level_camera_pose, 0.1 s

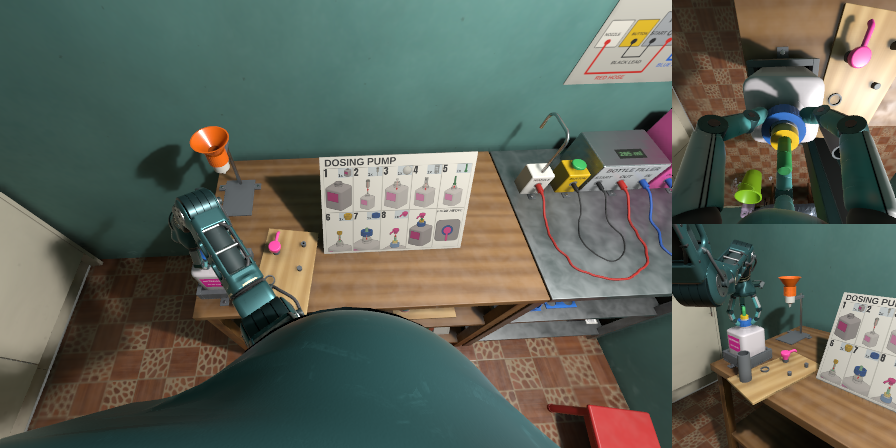R -317 717 368, 0 100 -1, 88 0 -48, 44, tips 0 -30 152, 26 15 152, -27 16 152. Base. Head 8 58. Camera 878, 0 85 53, 100 0 0
R421679342500600499588500452044t500500500i500500500m500500500 B500500500 E500500

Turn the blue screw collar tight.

R421679342500600500578500437029t500514494i486491494m516490493
